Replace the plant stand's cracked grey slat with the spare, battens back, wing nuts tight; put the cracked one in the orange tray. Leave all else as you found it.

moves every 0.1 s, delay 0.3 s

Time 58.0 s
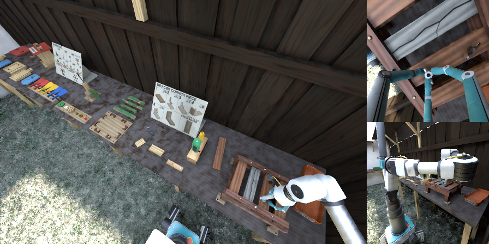C554 R606711278500600500600500501012t500489698i511507699m489507699e634656196

hold
hold
Rt500503499i492497497m507497497
R499498499t500499500i500500501m500500501
Ri501500500m499501500
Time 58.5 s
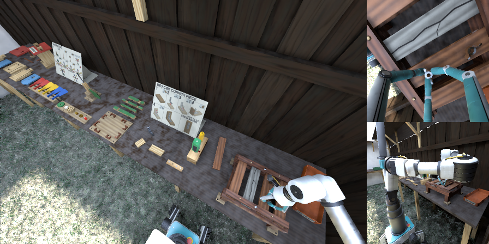C554 R606712278500600500600500501012t500489698i511507699m489507699e634656196

R499496500t500498500i501501500m498501500
R499494500t500498500i501501500
R498489500t500497500i502501500m498501500
R498482499t500491500i507504500m493504500
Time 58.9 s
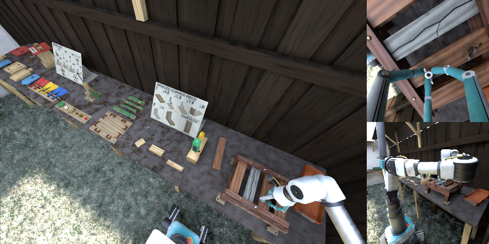C554 R606711278500600500600500501016t500487698i513508699m488508699e634656196

R496476499t500496501i503501500m497502500
R491477496t500493501i506503500m493503500
R484481493t500490501i508505500m491505500
R474488487t500485500i512507500m487507500
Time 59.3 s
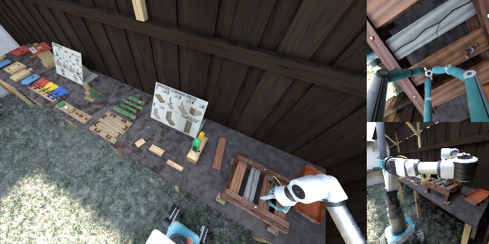C554 R606707278500600500600500501027t500480698i517510699m483510699e634655197

R467493483
R465497482
R467499483i502501500
R474499487
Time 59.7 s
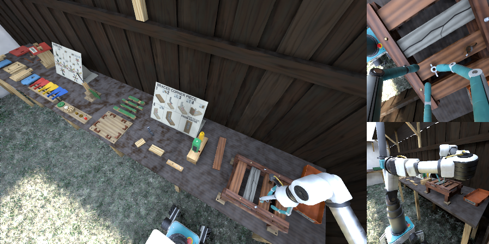C554 R600702275500600500600500501052t500467699i527516699m472516699e634654197

R482499491
R490499496e500497495
hold
hold
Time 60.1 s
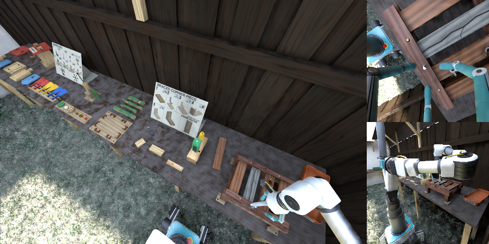C554 R590702270500600500600500501058t500465699i530518699m469518699e635653198

hold
hold
R498503499
R498508499
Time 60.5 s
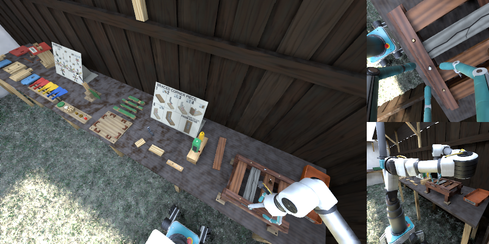C554 R589702269500600500600500501058t500465699i530518699m469518699e634652197

R499517499
R499523500
R499522500
R498517499
R499509499500500500500
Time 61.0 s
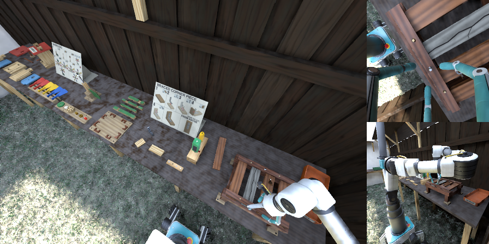C554 R589706269500600500600500501058t500465699i530518699m469518699e634654196

hold
hold
Rt500502500i498499500m502499500
R498499500t500508500i493496500m507496500
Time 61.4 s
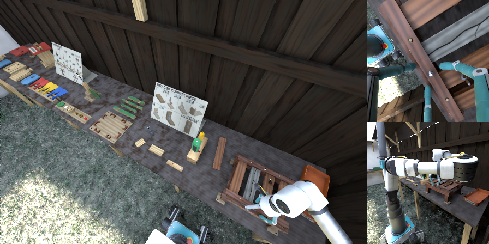C554 R589711269500600500600500501058t500465699i530518699m469518699e634656195

Rt500512500i490494500m510494500
Rt500512500i490494500m510494500
Rt500501500i498499500m502499500
Rt500503499i494496498m505497498
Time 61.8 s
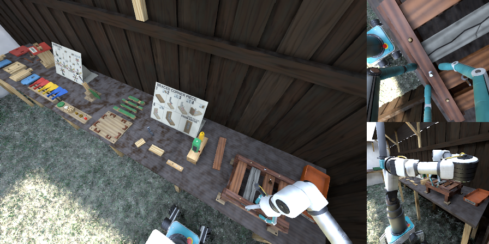C554 R589712269499600500600501501044t500472699i524514699m475514699e634656195

Rt500506498i490494497m508496497
Rt500504499i494496498m505497499
Rt500503500
Rt500503499i492495498m503500500
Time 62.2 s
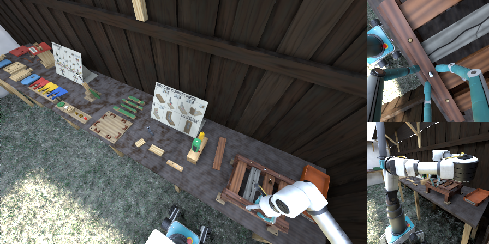C554 R588712269500600500600500501033t500478699i521512699m481510698e634656195

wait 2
R499494500m504500499
R499487500
R499476500i491494497
R499469500500501500500m505501499
R501470499500504500500t500503499
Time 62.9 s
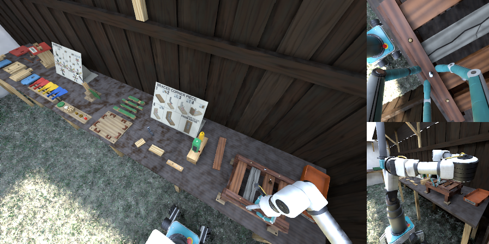C554 R589711269500600500600500502031t500479698i521512699m482509698e634655195

R504477499500509500500t500504499i490493497m506501499
R509486498500516500500i489493496m507500498
R515493497500524500500
R520497496500532500500t500505499i490494497m506498498
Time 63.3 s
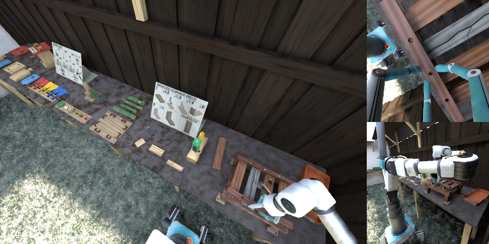C554 R589702269499600500600501499030t500479698i521512699m483509698e634653197

R524499496500538499500
R526499496500541499500t500504499e497498479
R527498496500542499500
R527498495500542500500
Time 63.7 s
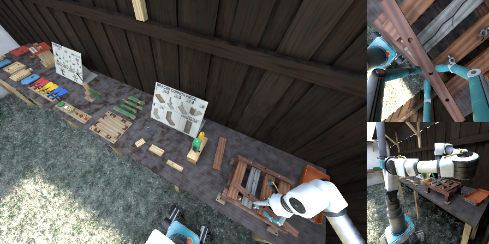C554 R595700268499600500595501469029t500480698i521512699m483508697e634653192

R527498495500543500500
R527499495500543500500i489493497m506501499
R527499496500542499500
R525498496500539499500
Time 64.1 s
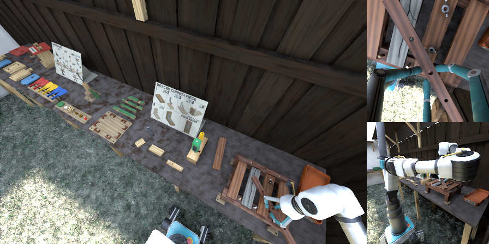C554 R605699267499600500568501427029t500481698i521512699m483507697e633652186

R523500496500536499500
R517506497500528499500
R512514498500520499500
R506522499500512500500
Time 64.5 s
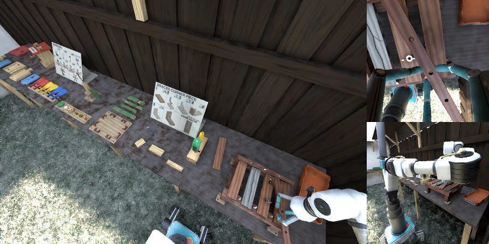C554 R614699265500600500525500403029t500481698i521512699m484507697e632653182

R502527499m506502499
R499524500
R498517500
R499509500
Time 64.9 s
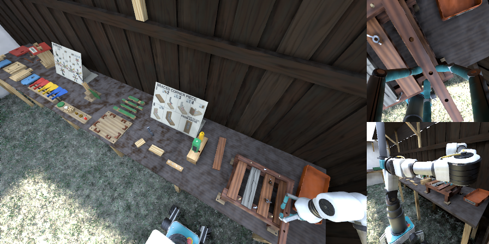C554 R619705265500600500502500400029t500481698i521512699m484507697e631654179

hold
hold
hold
Rt500501500i495497499m503501500
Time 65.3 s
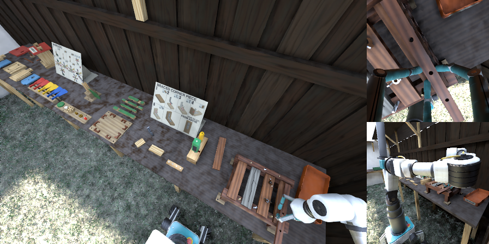C554 R619711265500600500501500400029t500481698i522512699m484508697e631655178

R498498499t500499500i500500501m501500500
Ri501500500m499501500
R499496500t500498500i501501500m499501500
R499493500t500498500i502501500m498502500
R499487500t500501500i499500500m500501500
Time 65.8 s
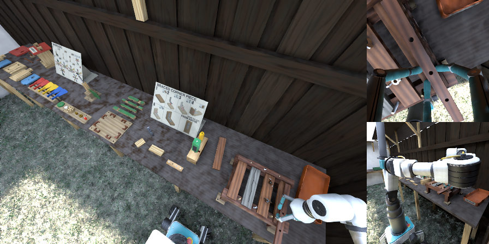C554 R619711265500600500501500400030t500480698i523513700m483508698e631655178

R498480502500502500500t500495500i504502499m495504500
R498474506500505500500t500488501i508505500m489507501e502492509
R498477515500513500500i507504500m489507501
R497483525500521500500t500492501m492505501
